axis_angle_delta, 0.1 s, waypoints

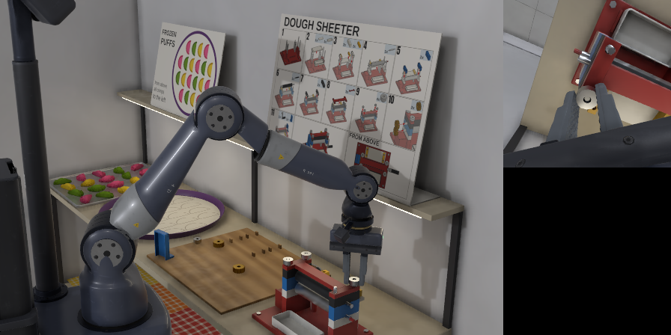R 559 -187 962, 0 0 -100, -78 63 0, 22. Base. Camera -226 -1352 1669, 40 87 -31, 91 -42 0

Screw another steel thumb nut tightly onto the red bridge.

position: 0.1 0.2 0.0; rotation: 0.00 0.00 -1.00 44.1; gripper: 1.6
base: 0.1 0.1 0.0
